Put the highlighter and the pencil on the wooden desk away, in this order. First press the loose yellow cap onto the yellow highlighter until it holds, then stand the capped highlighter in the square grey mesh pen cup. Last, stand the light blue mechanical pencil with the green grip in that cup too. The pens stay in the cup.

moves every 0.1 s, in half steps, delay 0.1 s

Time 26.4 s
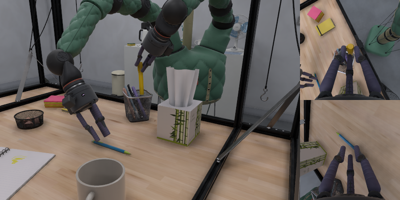C518 R469581403553579470423531444026e463483490 L494543470457577548554480581024e567465509

R503518503 L509576481
L507560484
R502504504499500499474 L505544489
R499504504 L504530493
L503518497
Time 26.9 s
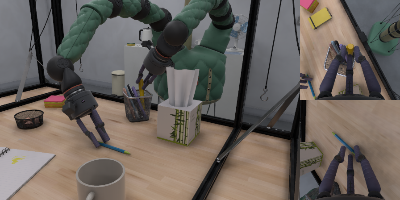C518 R469585403553579469423531444026e463487489 L496558466457577548554480581024e566478506

R497504506
hold
hold
hold
hold
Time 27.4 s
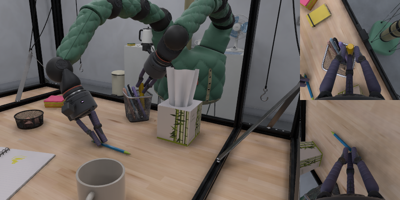C518 R468585403554578469423531444010e462487490 L496561465457577547554480582024e566480505

hold
hold
L502498504500500500510
L502498504500500500505
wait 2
L501496501
hold
R503486503 L503490500
R504466504 L506482497
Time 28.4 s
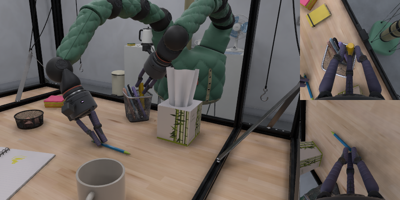C518 R468585403554578469423531444010e462487490 L496561465457577547554480582029e566480505

R506444508496496504500 L513466493
R507428513488490513500 L518450487
R508422518479482519500 L525442485497500500530
R511426524474478525500 L531442491490496499500
R511430527471474528500 L547448503484494496500
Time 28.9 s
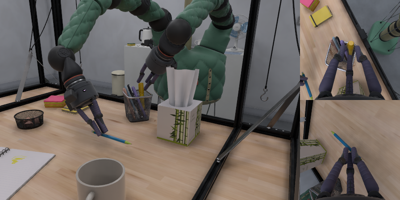C518 R469576404551579467424524440010e463476492 L498555463457577547554480582030e567477505

R512434531471474531500 L567450522480492495500
R514434532471472531500 L590452538477492495500
R515436536473472532500 L605454552476492494500
R515436539473472532500 L614458560477492495500
R515438542474472533500 L615462564479492494500
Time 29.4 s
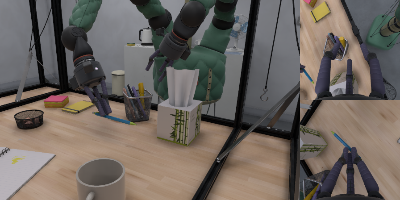C518 R471564410542581459434496425010e465458500 L511546466457583535549490586060e579453511

R517440543476470535500 L615466567480492495500
R518440545476470535500 L615470570481492493500
R520444546477470536500 L612472570481492493500
R520446549477472536500 L608474569481494493500
R520448549478472537500 L598478562483494495500
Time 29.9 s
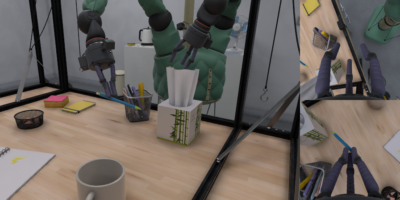C518 R474553418531582452454468417010e468443511 L533539479458589520544501590060e598431525

R521450550480472539500 L581482551486494495500
R521452550481472540500 L558486538489496495500
R521454550483472539500 L533492523
R520458549483472539500 L516494512
R520460549484472540500
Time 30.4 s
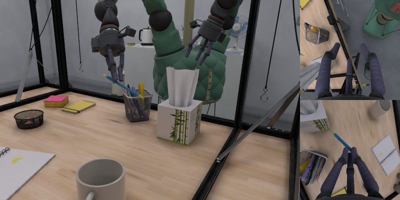C518 R478543427520581445482448417010e474432523 L548536488460591509541508591059e608422537

R518464548486472541500
R520466546487472543500
R517470546487472543500
R517474543489472541500
R515478542490474543500
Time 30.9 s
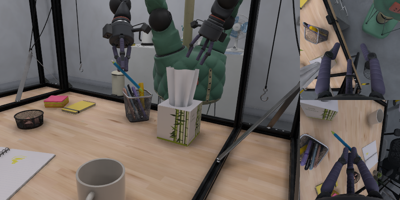C518 R481536436508579439514439422010e479426535 L549536489461592509541508591059e609422537

R515482539490474543500
R514486535491474544500
R512490531493474545500
R511492527494476544500
R509496522496476545500
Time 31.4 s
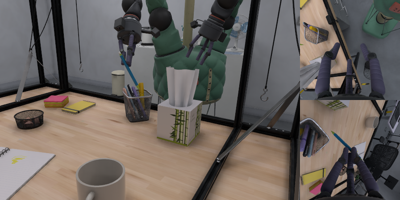C518 R484534443497575434545443432010e483423543 L549536489461592509541508591060e609422537

R506500520496476545500
R506506517497476547500
R505508513498480540500
R504504507499488527500
R502500504
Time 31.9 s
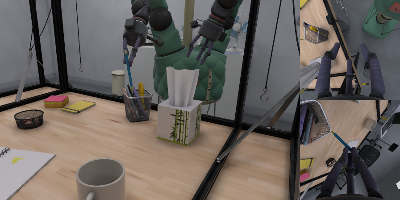C518 R485534447485571431571459443010e483423542 L549536489461592509541508591060e609422537

hold
R500496503499498501500
hold
hold
hold
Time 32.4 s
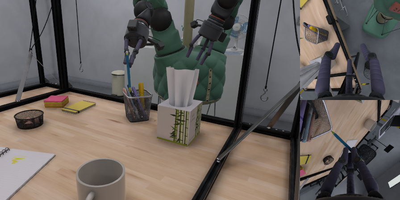C518 R485535447483569430575463445010e483423541 L549536489461592509541508591060e609422537

hold
R503508503500500503500
R503522506
R504546507500498503500
R505566510
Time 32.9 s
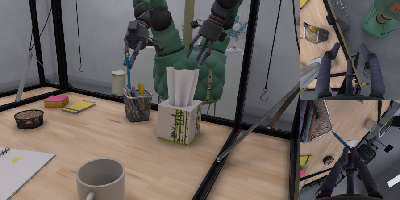C518 R485537447482569430575464445010e483424540 L549536489461592509541508591060e609422537

R505582510
R506590511
R506584511
R506576511
R505558510
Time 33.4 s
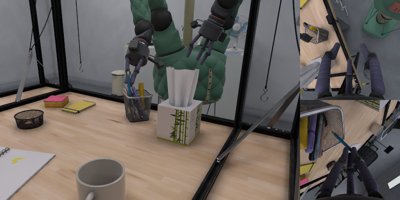C518 R486553448483569430576464446010e482433530 L549536489461592509541508591060e609422537

R504544507
R503528506
R503516506
R502506504
hold
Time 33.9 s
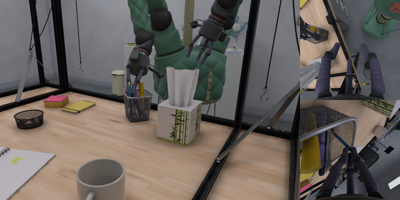C518 R486562449483569430576464446010e481439524 L549536489461592509541508591060e609422537

hold
hold
R501496501500500500512
hold
hold
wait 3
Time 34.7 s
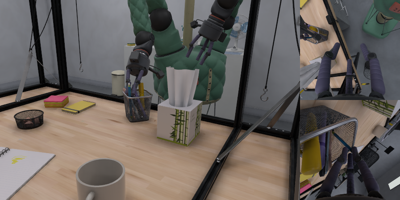C518 R486562449483569430576464446020e481439524 L549536489461592509541508591060e609422537

hold
R503488508
R503478514
R508460524
R508444532499500501538
R513422545
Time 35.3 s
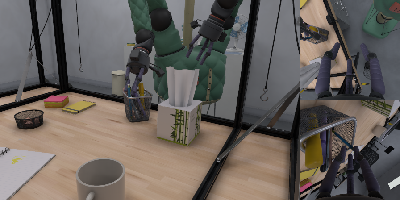C518 R486559451483569430576464446022e481437526 L549536489461592509541508591060e609422537

R514404552
R516392556
R516392553
R514406546
R511426535
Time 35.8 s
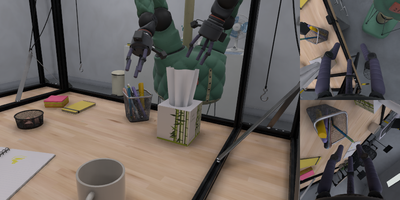C518 R489542460482569430576464446048e484424545 L549536489461592509541508591060e609422537

R508452524
hold
hold
hold
hold
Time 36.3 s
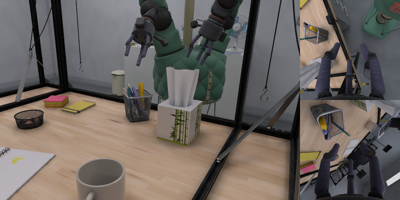C518 R490533464482569430576464446060e485419555 L549536489461592509541508591060e609422537

hold
hold
hold
hold
hold
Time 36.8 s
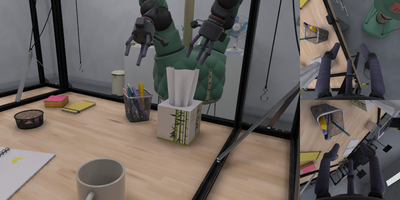C518 R490533464482569430576464446060e485419556 L549536489461592509541508591060e609422537

hold
hold
hold
hold
hold
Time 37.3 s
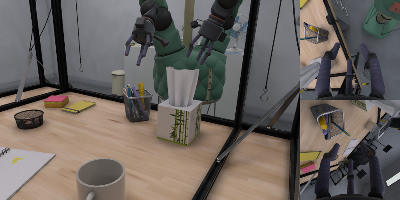C518 R490533464482569430576464446060e485419556 L549536489461592509541508591060e609422537

done
